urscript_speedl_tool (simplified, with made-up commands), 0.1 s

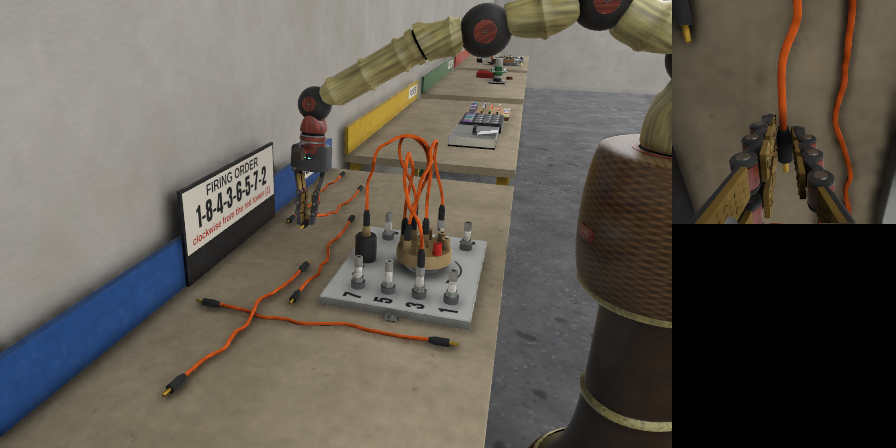R -67 503 1309, -7 99 -13, 95 3 -32, 13. Base. Camera 572, 0 37 93, 100 -1 0

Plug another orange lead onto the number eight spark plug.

speedl(in_tool([0.043, 0.020, -0.187, 0.36, -0.11, -0.56]), a=5)
rq_move(255)
set_base([0.000, 0.000, 0.00])
